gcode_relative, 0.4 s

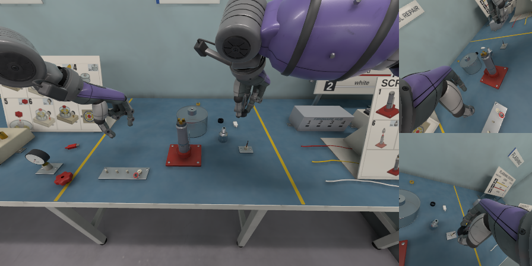R 569 -120 194, 0 0 -100, 76 -66 0, 21, tips 15 27 124, 23 62 125, 7 63 125, -10 43 56. L 529 214 163, 0 0 -100, -86 51 0, 26, tips 15 -19 125, 15 -75 126, 7 -44 74, -10 -40 66. Base. Head 0 40. Camera 202 0 418, 77 0 -64, 0 -100 0

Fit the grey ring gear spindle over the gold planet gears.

T1 G91 G1 X-0.7 Y88.6 Z10.7 A-0.4 B0.1 C9.9 S5.8
T2 G91 G1 X0.0 Y0.0 Z0.0 A0.0 B0.0 C0.0 S25.8
